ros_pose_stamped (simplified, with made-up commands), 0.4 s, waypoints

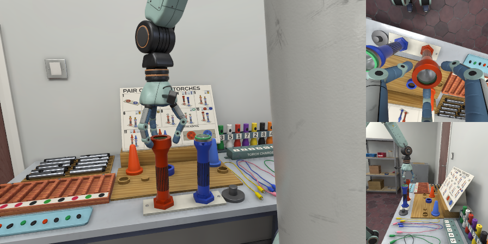R 395 111 198, 0 0 -100, 51 86 0, 64, tips 0 -40 146, 34 20 146, -35 20 146. Base. Camera -134 303 351, 88 -43 -19, -45 -89 -3
pose: {position: {x: 0.3951, y: 0.1110, z: 0.1979}, orientation: {x: 0.262, y: 0.965, z: 0.000, w: 0.000}}
gripper: {position: 0.0636}
thumb: {thumb_x: 0.0000, thumb_y: -0.0400, thumb_z: 0.1462}
index: {index_x: 0.0344, index_y: 0.0197, index_z: 0.1462}
middle: {middle_x: -0.0345, middle_y: 0.0197, middle_z: 0.1465}
base: {forward: 0.0000, left: 0.0000, turn_left: 0.000}

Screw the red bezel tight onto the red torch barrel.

pose: {position: {x: 0.3953, y: 0.1110, z: 0.1978}, orientation: {x: -0.201, y: 0.980, z: 0.000, w: 0.000}}
thumb: {thumb_x: 0.0000, thumb_y: -0.0395, thumb_z: 0.1463}
index: {index_x: 0.0344, index_y: 0.0199, index_z: 0.1463}
middle: {middle_x: -0.0343, middle_y: 0.0191, middle_z: 0.1465}
base: {forward: 0.0001, left: 0.0000, turn_left: 0.000}
